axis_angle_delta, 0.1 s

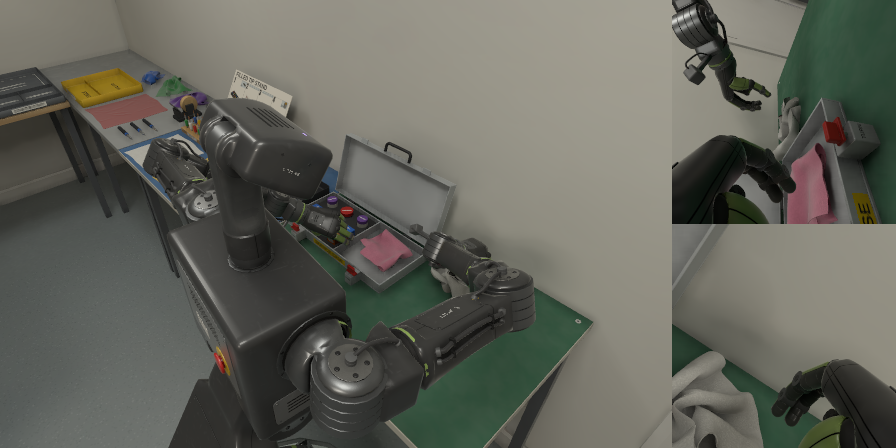R 623 44 99, 26 0 -96, 96 3 26, 35, tips 15 22 125, 24 72 125, 7 72 125, -10 40 66, -21 39 59. L 411 344 101, 62 8 -78, -36 91 -19, 36, tips 15 -21 124, 23 -72 126, 6 -72 126, -10 -40 66, -22 -39 59. Base. Camera -142 -480 937, 43 66 -62, 83 -56 -2

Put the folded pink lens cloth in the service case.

right position: 0.0 0.0 0.0; thumb: 0.0 -0.1 -0.1; index: 0.0 0.0 0.0; middle: 0.0 0.0 0.0; ring: 0.0 0.0 0.0; little: 0.1 0.0 -0.1
left position: 0.0 0.0 0.0; rotation: -0.46 -0.86 -0.24 0.2; gripper: 3.6; thumb: 0.0 0.0 0.0; index: 0.0 0.0 0.0; middle: 0.0 0.0 0.0; ring: 0.0 0.0 0.0; little: 0.0 0.0 0.0
base: 0.0 0.0 0.0
